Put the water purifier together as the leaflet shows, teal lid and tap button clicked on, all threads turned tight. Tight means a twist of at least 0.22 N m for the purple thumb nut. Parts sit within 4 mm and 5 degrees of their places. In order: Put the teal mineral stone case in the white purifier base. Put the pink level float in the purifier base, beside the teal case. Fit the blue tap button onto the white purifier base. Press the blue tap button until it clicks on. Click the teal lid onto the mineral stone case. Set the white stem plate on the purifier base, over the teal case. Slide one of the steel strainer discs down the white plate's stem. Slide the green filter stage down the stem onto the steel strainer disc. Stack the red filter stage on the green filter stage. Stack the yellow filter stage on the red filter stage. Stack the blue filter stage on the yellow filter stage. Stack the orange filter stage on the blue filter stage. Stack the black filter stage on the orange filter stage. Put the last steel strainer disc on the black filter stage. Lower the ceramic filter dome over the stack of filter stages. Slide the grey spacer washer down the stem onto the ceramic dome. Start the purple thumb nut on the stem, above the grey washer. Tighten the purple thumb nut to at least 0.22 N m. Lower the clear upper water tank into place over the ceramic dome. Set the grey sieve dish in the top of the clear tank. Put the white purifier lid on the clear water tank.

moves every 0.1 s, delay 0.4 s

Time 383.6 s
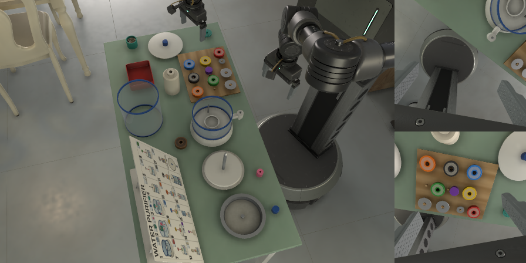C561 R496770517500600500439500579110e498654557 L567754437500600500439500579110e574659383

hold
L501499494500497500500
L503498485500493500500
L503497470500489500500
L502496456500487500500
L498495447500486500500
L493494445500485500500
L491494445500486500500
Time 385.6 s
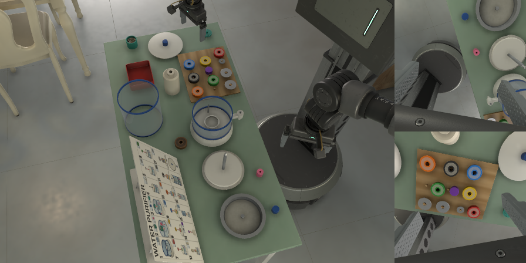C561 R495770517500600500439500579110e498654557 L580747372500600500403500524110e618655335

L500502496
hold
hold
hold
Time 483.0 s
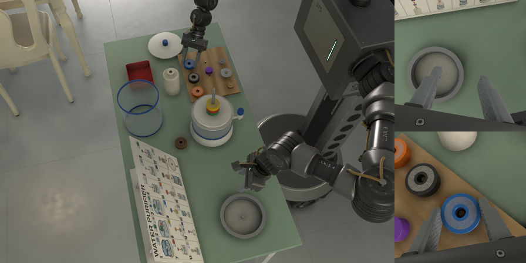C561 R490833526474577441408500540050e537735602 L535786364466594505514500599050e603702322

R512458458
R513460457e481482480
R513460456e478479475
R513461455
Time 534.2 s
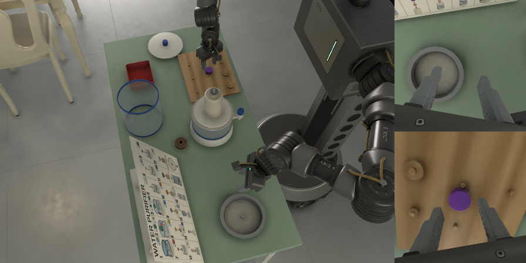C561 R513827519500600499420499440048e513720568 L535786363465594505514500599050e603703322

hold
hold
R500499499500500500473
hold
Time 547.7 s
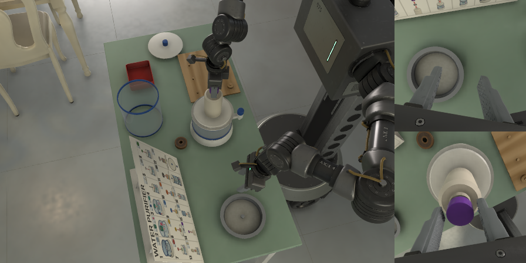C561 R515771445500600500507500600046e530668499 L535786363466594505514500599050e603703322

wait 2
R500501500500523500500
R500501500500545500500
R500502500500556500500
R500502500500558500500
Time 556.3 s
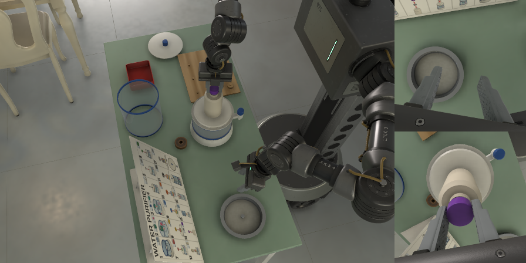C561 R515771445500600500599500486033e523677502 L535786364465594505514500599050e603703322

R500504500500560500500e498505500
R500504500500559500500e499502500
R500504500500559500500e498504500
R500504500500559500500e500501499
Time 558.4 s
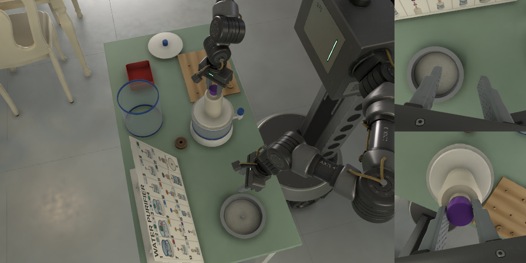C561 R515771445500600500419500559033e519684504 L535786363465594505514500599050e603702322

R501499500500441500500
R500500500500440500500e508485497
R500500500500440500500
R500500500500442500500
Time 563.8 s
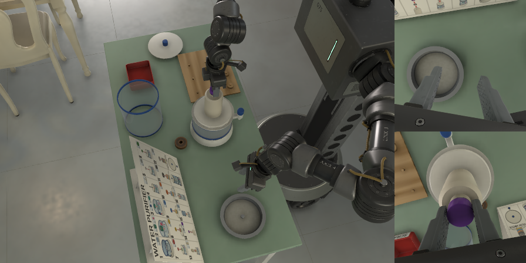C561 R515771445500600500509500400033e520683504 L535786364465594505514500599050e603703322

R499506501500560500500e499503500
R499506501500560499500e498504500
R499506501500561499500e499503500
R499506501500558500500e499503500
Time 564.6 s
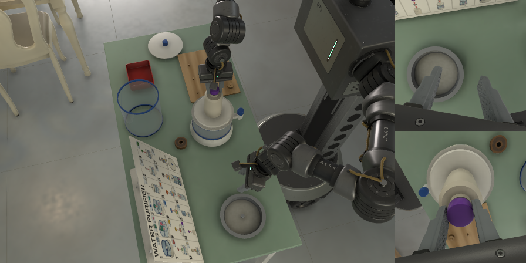C561 R515771445500600500400500498033e520683504 L535786364465594505514500599050e603702322

R499500500500489500500e500501500
hold
hold
hold
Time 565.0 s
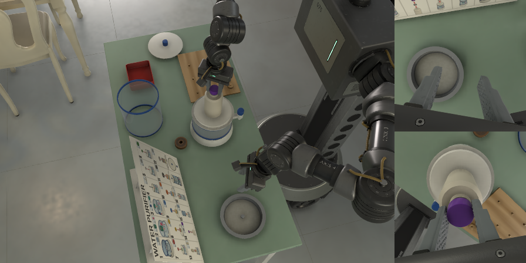C561 R515772445500600500407500538033e520683504 L535786364465594505514500599050e603702322

R500500501500500500513
hold
hold
hold
R500499500
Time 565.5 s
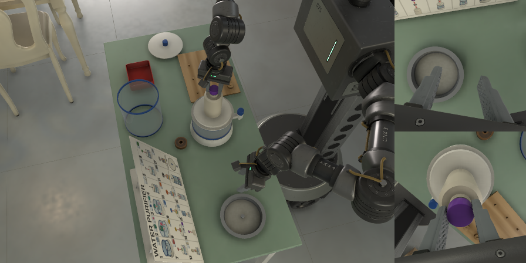C561 R515772445500600499404500528033e520684504 L535786363465594505514500599050e603703322

R498490499499500500500
R493479499497500501484
R476477501495501502500
R459484502492501502500
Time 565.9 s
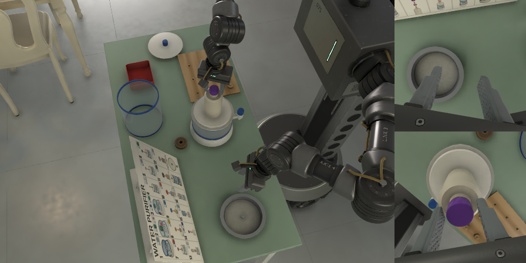C561 R515772445500600500404500528046e520683504 L535786363465594505514500599050e603703322

R448497502491501502500
R444509502491501503500
R444517502492501503500e491516509
R446521502492501503500
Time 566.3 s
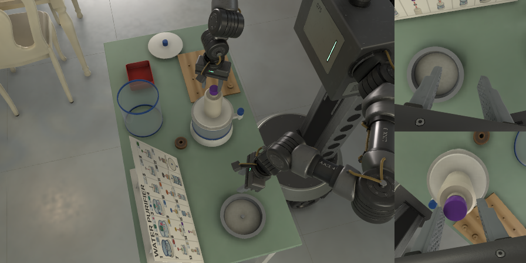C561 R511765445498600496404500528046e520680507 L535786363465594505514500599050e603703322

R449524501492501503500
R451527502492501503500
R455529501493501503500
R461529501493501503500
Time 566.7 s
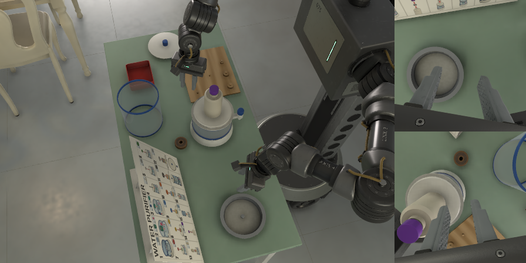C561 R489767446496599484404501529030e516685513 L535786364466594505514500599050e603703322

R474526500494501503500
R483522500495501502500
R492514500
R497506500499500501500
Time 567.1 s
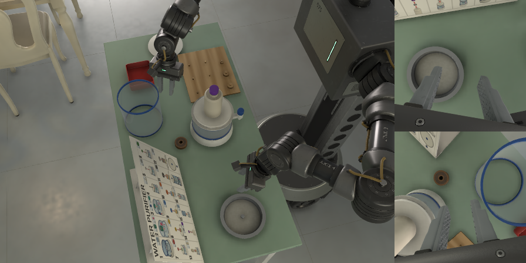C561 R469777447492596474405501531030e513696513 L535786364465594505514500599050e603703322

hold
hold
hold
R501511499
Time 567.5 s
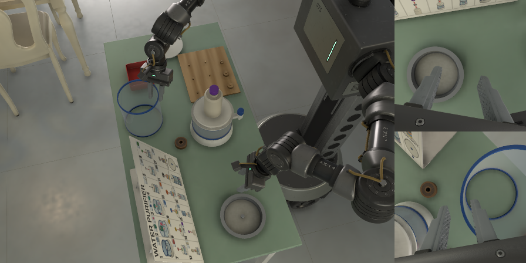C561 R461786447490594468405501531030e511705513 L535786363465594505514500599050e603703322

R501523499
R501531499
R500530500
R500525500
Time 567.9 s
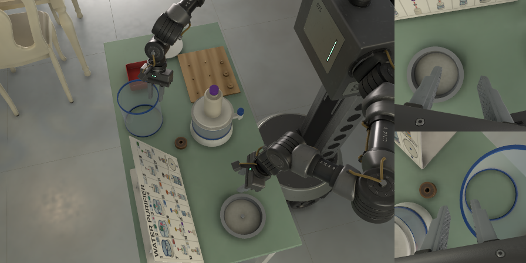C561 R461787447489594468405500531030e511705513 L535786363465594505514500599050e603703322

R500517501
R500509501
hold
R500500500
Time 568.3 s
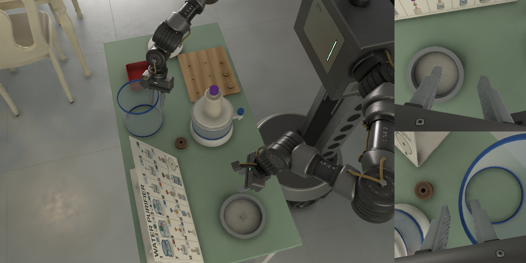C561 R461797446490594468405500531030e511712511 L535786363466594505514500599050e603703322

R500500500500500500470
hold
hold
hold
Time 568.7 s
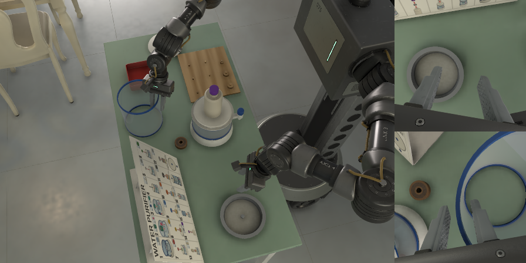C561 R461802446489594468405500531030e511716511 L535786363465594505514500599050e603703322

hold
hold
R501498500
R501488500
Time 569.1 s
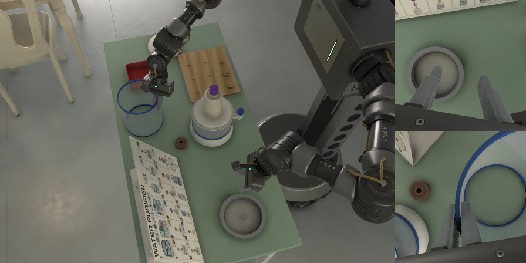C561 R461802446489594468405500531004e511716511 L535786363465594505514500599050e603703322

R501476500e498480505
R503459500e499468509
R507448500500500501500e501461510
R511441499
R515442498
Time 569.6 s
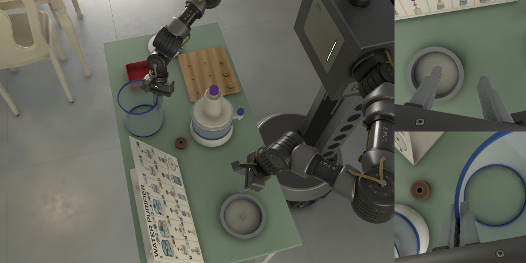C561 R461801446490594468405501531003e511715511 L535786363466594505514500599050e603703322

R519443497
R523444497
R527445497
R530448497e511463510
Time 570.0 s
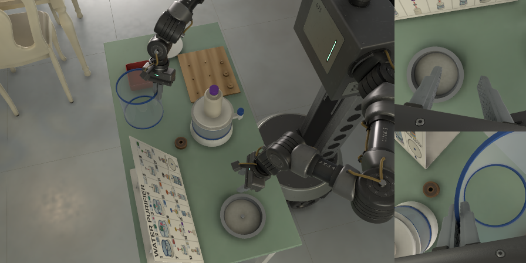C561 R463782446489594468405500532003e511701515 L535786363466594505514500599050e603703322

R535450496e512464509
R538452495e513467509
R541456495e514470507
R544459494e515472506
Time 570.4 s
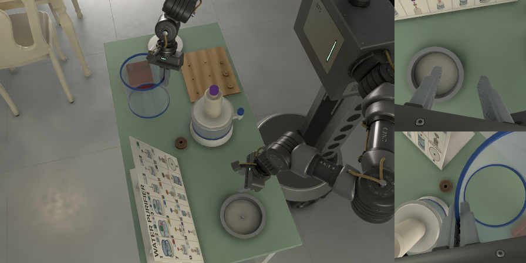C561 R472759445489594468405500532003e514686520 L535786363466594505514500599050e603703322

R548463494e515473505
R551468493e514477503
R555476493e512480501
R557485493e510485498
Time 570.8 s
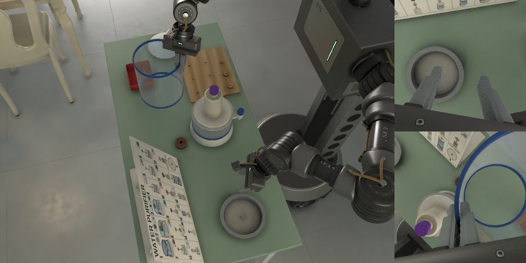C561 R487740443489594468405500532003e519672523 L535786363466594505514500599050e603703322

R556501493e506493495
R553516493e502501490
R543534494e495512486
R532547496e489521484
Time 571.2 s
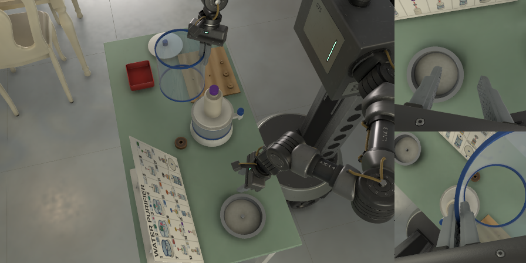C561 R504728441489594467405500532003e525663525 L535786363466594505514500599050e603703322

R518555497e485528484
R509556499e485531485
R503551500e486531488
R501543501e489528490
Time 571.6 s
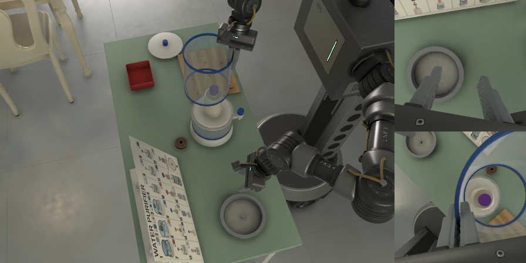C561 R528732438489594467405499532003e526663521 L535786363465594505514500599050e603703322

R500533501e492522492
R501524501e495516494
R501512500e498508496
Re500502498
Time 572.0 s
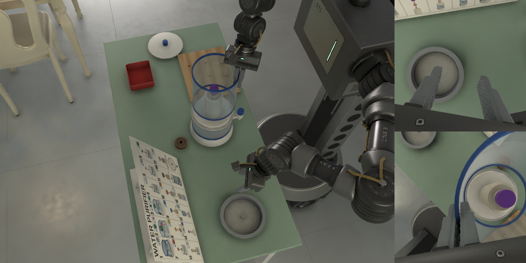C561 R533755437489594467405500531003e520675515 L535786363466594505514500599050e603703322

hold
R500499501
hold
hold
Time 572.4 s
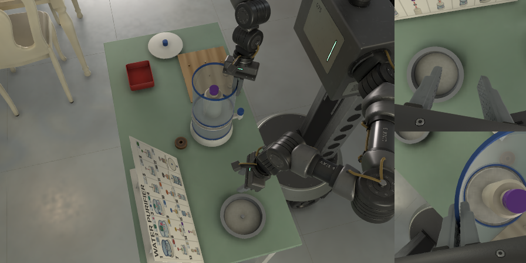C561 R533765437489594467405500531003e517682513 L535786363466594505514500599050e603703322

hold
R500501501
R500504501
R499506501
R499505501
R499505501
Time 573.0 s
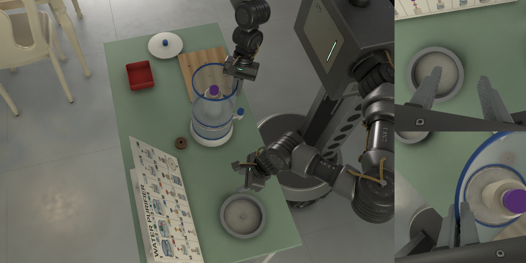C561 R533766437489594467405500531003e517682513 L535786363466594505514500599050e603703322

R500505501
R500505500
R500503500
hold
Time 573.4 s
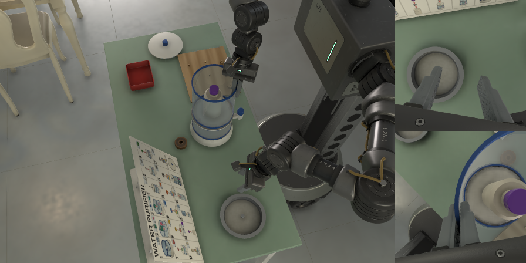C561 R533768437489594467405500531003e517684513 L535786363466594505514500599050e603703322

hold
R500501501500500500521 L502512496499501497484
R500499500 L504525491499502493500
R500489500 L506539486498502490500
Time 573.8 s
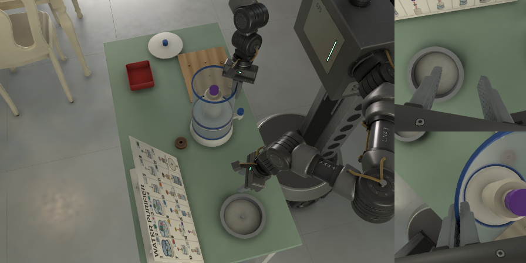C561 R533769437489594468405500531003e516685512 L535786363465594505514500599050e603703322

R499476502500501500500 L508547483498503489500
R493467513502504499500 L509552481498503488500e480519507
R486466526504507498526 L509552482498503488500e480519507
R477475539505508497500 L508549483497503489500e479519508
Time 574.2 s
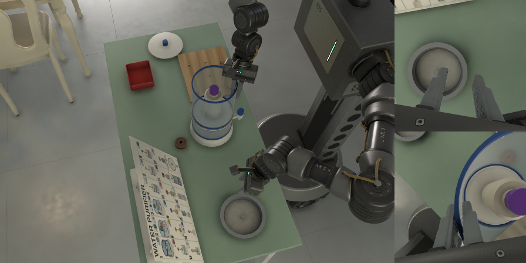C561 R533769437489594468405500531016e516685513 L536792361471596504516500599034e601705322

R473487547505508496500 L507543486498502490500e481520510
R470497551505508496500 L505534489498502491500
R470500551505508497500e498499543 L504525492498502493500
R471504550505508498500e499502540 L503514496
